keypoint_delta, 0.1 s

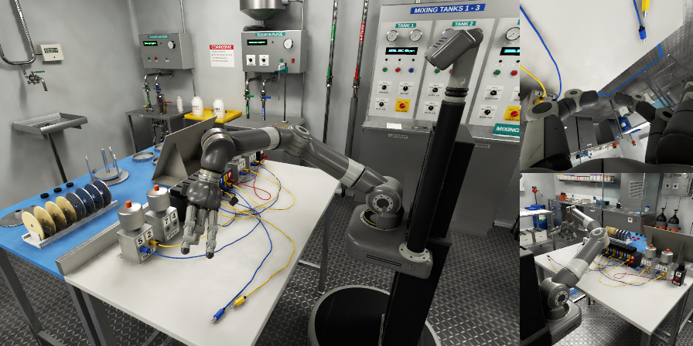R -203 517 659, -29 86 -42, 34 -32 -89, 25, tips 0 -25 157, 30 124 157, 0 23 160, -30 125 157. Base. Camera 668, -1 42 91, 100 2 0

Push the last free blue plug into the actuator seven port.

R519503474506501498514509509t500500500i500499500m500500500r500500500 B500500500
